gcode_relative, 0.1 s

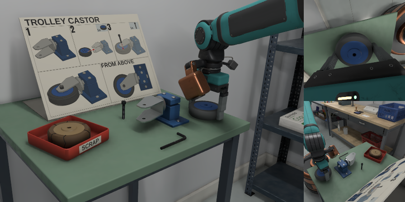R 624 101 868, 0 0 -100, -90 -43 0, 100. Camera -197 516 1216, 90 -27 -34, -27 -96 4

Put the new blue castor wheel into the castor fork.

G91 G1 X0.3 Y0.6 Z14.8 A0.0 B0.0 C0.0 S89.5
